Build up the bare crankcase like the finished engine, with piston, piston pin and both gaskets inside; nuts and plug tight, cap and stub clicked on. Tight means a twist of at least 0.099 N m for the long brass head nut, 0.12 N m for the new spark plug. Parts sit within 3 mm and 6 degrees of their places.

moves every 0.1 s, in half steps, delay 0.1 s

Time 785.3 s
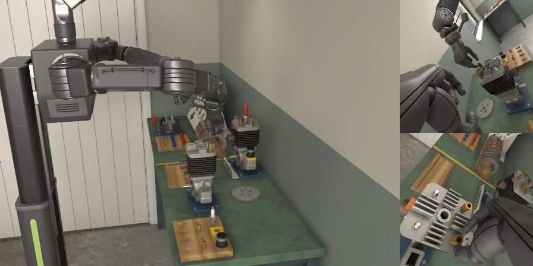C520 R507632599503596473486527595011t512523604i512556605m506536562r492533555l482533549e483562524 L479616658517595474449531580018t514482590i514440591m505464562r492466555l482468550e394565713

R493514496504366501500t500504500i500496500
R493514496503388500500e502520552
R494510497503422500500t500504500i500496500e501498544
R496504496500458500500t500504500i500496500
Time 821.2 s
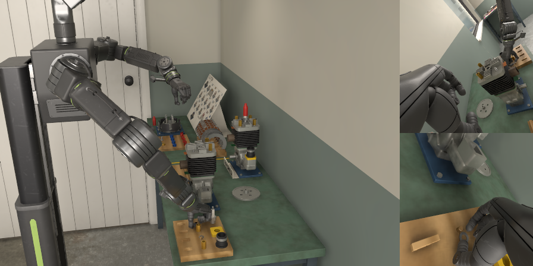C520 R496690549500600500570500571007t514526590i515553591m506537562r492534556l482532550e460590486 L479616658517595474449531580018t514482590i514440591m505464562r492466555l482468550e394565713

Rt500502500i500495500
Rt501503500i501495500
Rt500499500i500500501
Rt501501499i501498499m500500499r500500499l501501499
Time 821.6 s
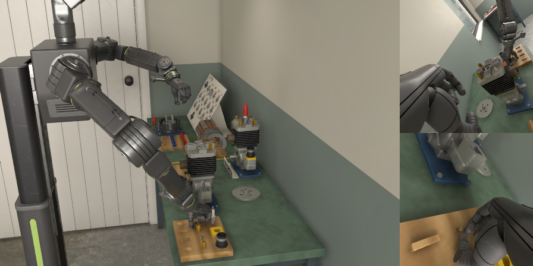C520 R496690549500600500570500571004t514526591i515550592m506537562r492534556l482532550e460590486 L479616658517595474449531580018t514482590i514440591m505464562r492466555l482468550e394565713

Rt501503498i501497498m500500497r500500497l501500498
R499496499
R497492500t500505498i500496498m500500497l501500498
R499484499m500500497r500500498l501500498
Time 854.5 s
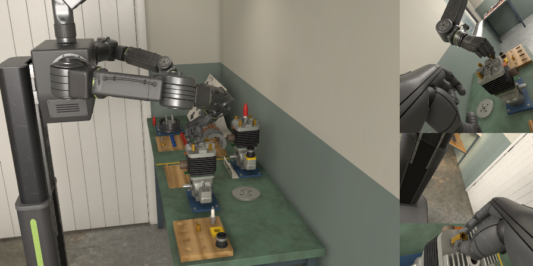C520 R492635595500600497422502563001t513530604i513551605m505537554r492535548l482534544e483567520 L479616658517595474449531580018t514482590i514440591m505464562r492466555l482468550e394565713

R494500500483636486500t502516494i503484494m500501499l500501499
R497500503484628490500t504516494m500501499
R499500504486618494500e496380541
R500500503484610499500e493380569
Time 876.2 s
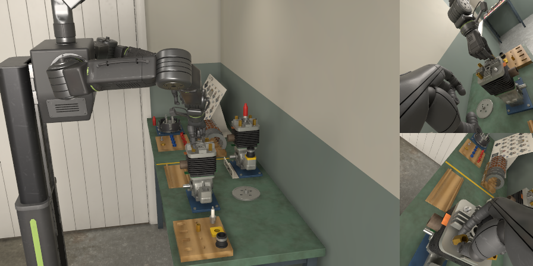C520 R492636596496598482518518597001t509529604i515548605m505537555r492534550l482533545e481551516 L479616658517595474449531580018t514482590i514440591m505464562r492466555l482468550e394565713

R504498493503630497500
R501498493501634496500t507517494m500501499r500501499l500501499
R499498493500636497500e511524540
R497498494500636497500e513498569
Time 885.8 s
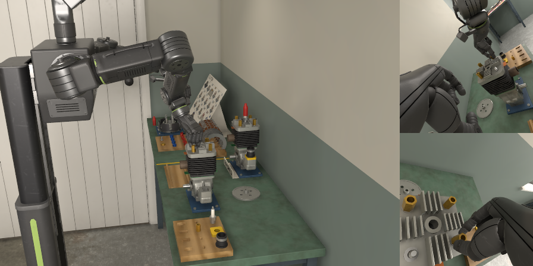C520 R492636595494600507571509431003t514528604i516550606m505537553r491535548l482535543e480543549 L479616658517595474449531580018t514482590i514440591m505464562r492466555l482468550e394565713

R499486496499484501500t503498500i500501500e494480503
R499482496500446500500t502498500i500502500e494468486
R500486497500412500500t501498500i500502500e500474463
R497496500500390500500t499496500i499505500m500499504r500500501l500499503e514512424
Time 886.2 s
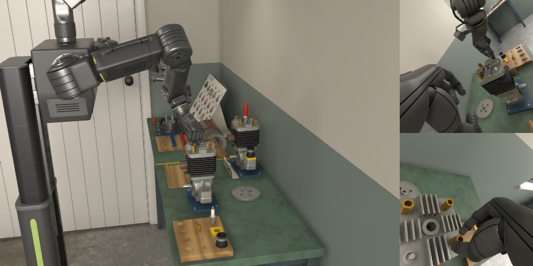C520 R492634595492600505585509449007t517526605i516552606m505537553r491535548l482535543e479539548 L479616658517595474449531580018t514482590i514440591m505464562r492466555l482468550e394565713

R497506500500378500500t497497500i498504500m500500505r500499505e521544394
R499512499500386492500t497499500i498502499m500500506l501498503
R496514496503402477500t497500500m500500505r500499503l501499504e508534429
R492512497504432473500i499499500m500500502r500500502e506532452
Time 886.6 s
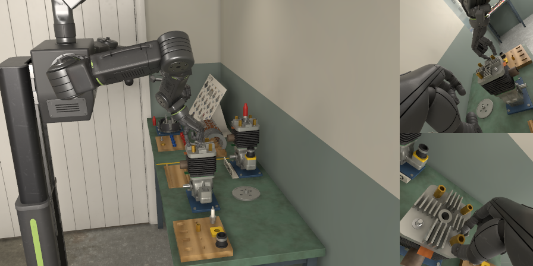C520 R492635595495600500599505514010t514523605i514555605m505537559r491534552l482533547e482544532 L479616658517595474449531580018t514482590i514440591m505464562r492466555l482468550e394565713

R490510499504462482500i499500500m500500502r500500502l500500503e506536463
R496506499m500500502e503530480
Rr500500502e501516490
R500502497
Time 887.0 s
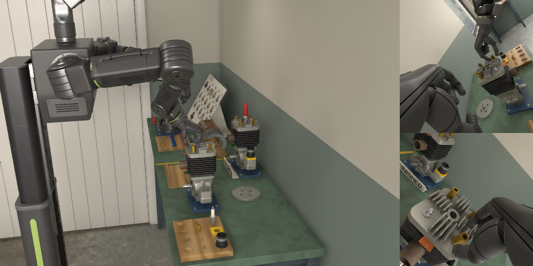C520 R492637595503600501595497530010t513523605i513555605m505537561r491534554l482533549e483549528 L479616658517595474449531580018t514482590i514440591m505464562r492466555l482468550e394565713

Rm500500501
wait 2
R500500497500492500500e500512486
R501500499500482500500e500518469
R500500497500474500500
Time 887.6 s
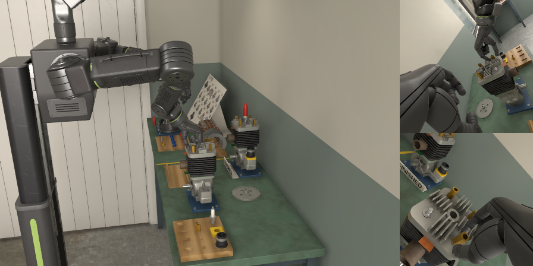C520 R492637595503600502595497532010t513523605i513554605m505536562r491534555l482533550e483550526 L479616658517595474449531580018t514482590i514440591m505464562r492466555l482468550e394565713

R500498497500472500500i499501501e497516463
R499500499501480499500
R499500499i499502501
R499500499
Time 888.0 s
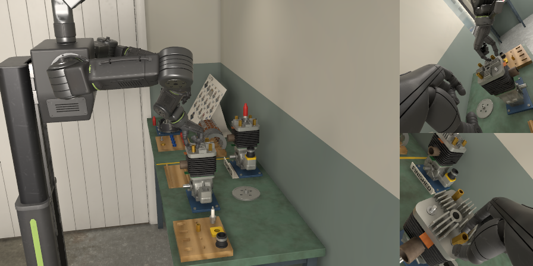C520 R492637595503600502589496545009t513523605i513554606m505536562r491534555l482533550e482552521 L479616658517595474449531580018t514482590i514440591m505464562r492466555l482468550e394565713

Rt500503500i500497500
R500500497500500500500t500505500i501494500
Rt500505500i501494500
Rt500505500i501493500
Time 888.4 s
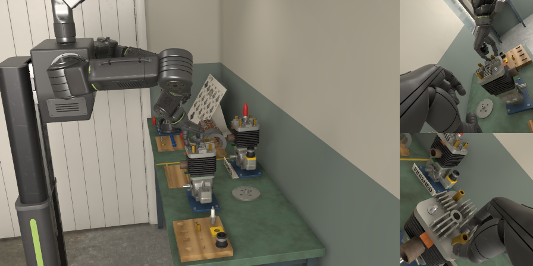C520 R492637595503600502589496546004t513526605i513550606m505536562r491534555l482533550e482553521 L479616658517595474449531580018t514482590i514440591m505464562r492466555l482468550e394565713

R497498497t500504499i501495498
Rt501513495i502486494m500500498r500500499l501500499
Rt502521491i504478489m500500497r500500498l501500498
Rt502523490i505476488
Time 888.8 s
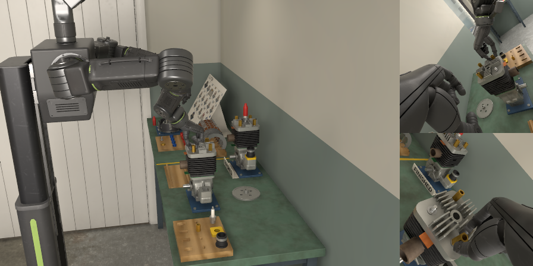C520 R492637595503600502589496546002t513528604i513549606m505537561r491534555l482533549e482553521 L479616658517595474449531580018t514482590i514440591m505464562r492466555l482468550e394565713

R497498497500502500500m500500497r500500498l501500498
R497498497500516500500m500500497r500500498l501500498
R497498497500532500500r500500498
R497498497500542500500i505476488m500500497r500500498l500500498
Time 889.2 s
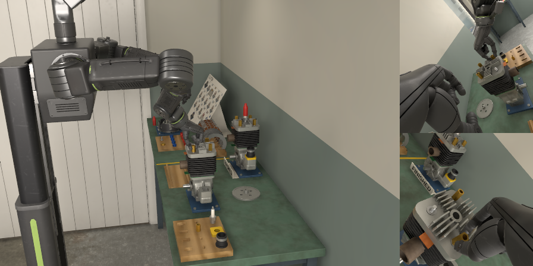C520 R492637595503600502592496539001t512529604i513548605m505537557r492534552l483533547e483554522 L479616658517595474449531580018t514482590i514440591m505464562r492466555l482468550e394565713

R497498497500546500500e506512534
R497498497500548500500t504522491m500500498r500500498l500500498e504504547
R497498497500548500500m500500498r500500498e503486557
R497498497500548500500e500472565
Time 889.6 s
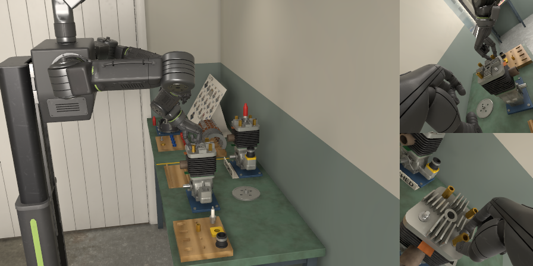C520 R492637596503600501599497512001t510529604i513548605m505537555r492534550l482533545e484554529 L479616658517595474449531580018t514482590i514440591m505464562r492466555l482468550e394565713

R497498497499548499500e499472564
R497498497499548499500t507522491m500501498r500501498l500501499e496472564
R496498496500546500500e492474565
R496498496500540500500t509522491i504477489e490468558
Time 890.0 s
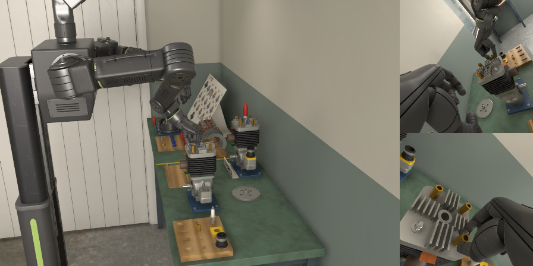C520 R492637596504600500599496483001t509529604i514548605m506538553r492535548l482534544e483550540 L479616658517595474449531580018t514482590i514440591m505464562r492466555l482468550e394565713

R496498496500532500500e489470551
R497498497500526500500e489472542
R497496497500524500500
R497498497500526500500t510522491r500501499l500501500e490484533
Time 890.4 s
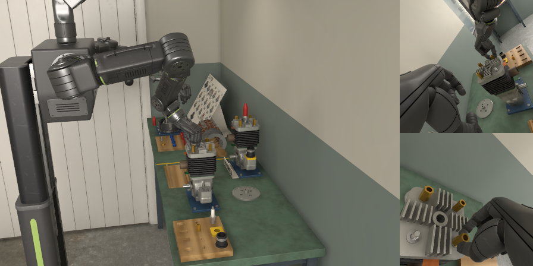C520 R492637595504600499593496464001t508529604i515548605m506538552r492535547l482534543e481545548 L479616658517595474449531580018t514482590i514440591m505464562r492466555l482468550e394565713

R497498497500526500500e490488533
R497498497500526500500t512522491
R497498497500524500500
R497498497499524501500t513523490e499506513
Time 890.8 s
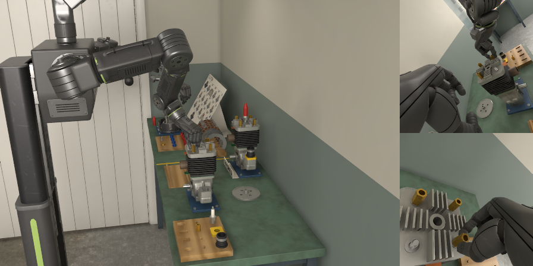C520 R492637595504600499588496452001t508529604i515548605m506538552r492536547l482535543e480544552 L479616658517595474449531580018t514482590i514440591m505464562r492466555l482468550e394565713

R497498497500524500500
R496498499500524500500e496502518
R497498497500526500500e493496521
R497498497500526500500t514523490
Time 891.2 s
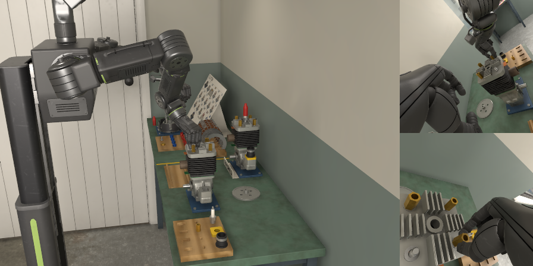C520 R492637595503600498580496440001t508529604i515548606m506538552r492536547l482535543e479544555 L479616658517595474449531580018t514482590i514440591m505464562r492466555l482468550e394565713

R497498497500524500500e492496523
R497498497500516500500t515523490
hold
R496498499500504500500
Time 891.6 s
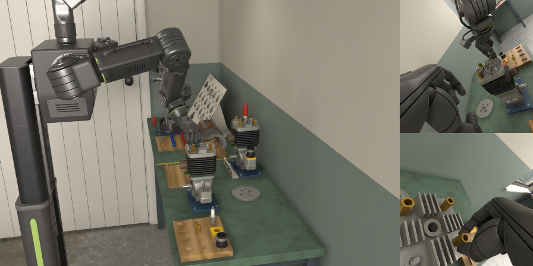C520 R492637595503600498573496432001t509529604i515548606m506538552r492536547l482535543e478543557 L479616658517595474449531580018t514482590i514440591m505464562r492466555l482468550e394565713

hold
hold
R497498497500498500500t512518493i501482492
R497496497500484500500t504506499i500494498e504500487
R497496497500470500500t500499500i499501500e507500479
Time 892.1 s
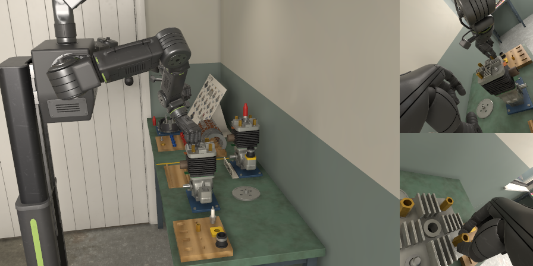C520 R492637595503600498573496432001t509529604i518547606m506538552r492536547l482535543e478543557 L479616658517595474449531580018t514482590i514440591m505464562r492466555l482468550e394565713

R499496499500458500500t499498500i497502500
R497496497500458500500t500498500i499501500
R497496497500470500500t500498500i499501500
R497496497500484500500t501495500i499505499m500500502r500500501l500500501
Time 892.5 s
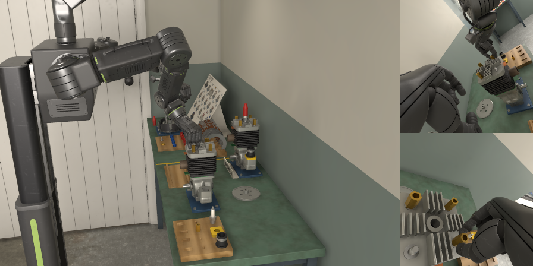C520 R492636595503600498586496450005t509527604i515551606m506538552r492536547l482535543e479542554 L479616658517595474449531580018t514482590i514440591m505464562r492466555l482468550e394565713

Rt502497500i499506499m500499505r500498503l500499503
Rt503498500i498505499r500499505l500499502
Ri498502500m500500505r500499503l501499504
Rt502499500m500500505r500500502l500500503
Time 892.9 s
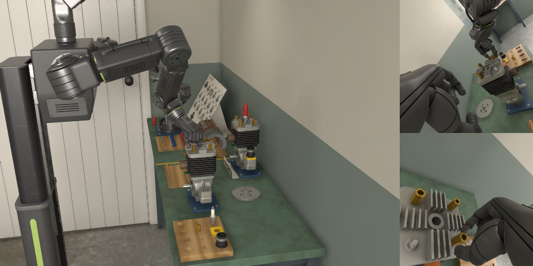C520 R492636595503600498589496454011t511524604i514556605m506537557r492534550l482534545e479541553 L479616658517595474449531580018t514482590i514440591m505464562r492466555l482468550e394565713

R497492497501492499500m500500502r500500502
R497482497501486499500m500500502
R497470497500486500500m500500502r500500502l500500501
R500466494501490501500r500500503l501499502
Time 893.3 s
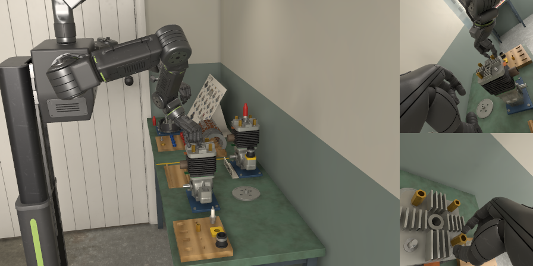C520 R492635595504600499591496458011t512523604i513556605m506537560r492534553l481534548e478539552 L479616658517595474449531580018t514482590i514440591m505464562r492466555l482468550e394565713

R501470484501486504500
R501480470503476506500
R501498459503466508500
R501514453504460510500e513512417
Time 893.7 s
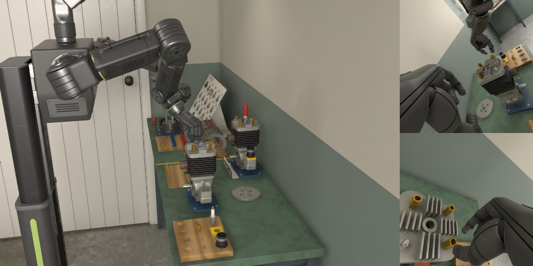C520 R492630593502600500595498468011t512523604i513556605m506537562r492534555l482533550e479535544 L479616658517595474449531580018t514482590i514440591m505464562r492466555l482468550e394565713

R501526453503456511500e513524414
R503530455503454511500e511536409
R501532456500454511500e508544404
R501532456500454511500e503554398
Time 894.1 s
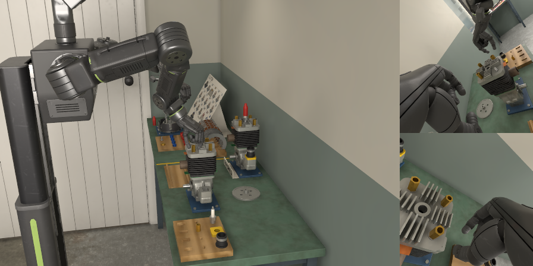C520 R493634585495600501600505494011t512523604i513556605m506537562r492534555l482533550e481540528 L479616658517595474449531580018t514482590i514440591m505464562r492466555l482468550e394565713

R501534456500454508500e497560398
R501534456500454508500e490558402
R501534456499454507500e484556408
R501534456499454507500e477558412
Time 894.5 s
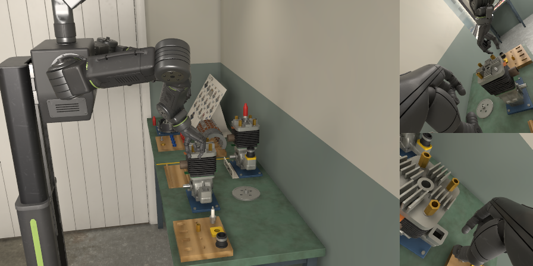C520 R493640578489599498597511522011t512523604i513556605m506537562r492534555l482533550e480550511 L479616658517595474449531580018t514482590i514440591m505464562r492466555l482468550e394565713

R501534456500454506500e473554419
R500534458499454504500e472550429
R501534456500454503500e470544436
R500536458499454501500e467544439
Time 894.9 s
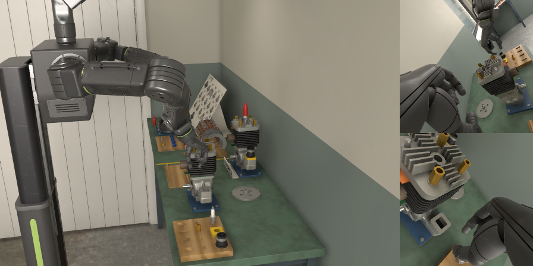C520 R494646571487599493587515547011t512523604i513556605m506537562r492534555l482533550e475558498 L479616658517595474449531580018t514482590i514440591m505464562r492466555l482468550e394565713

R500534458500454500500e467538445
R500534458500452500500e469532452
R501534456501452499500e470528459
R501534456501454499500e473522465
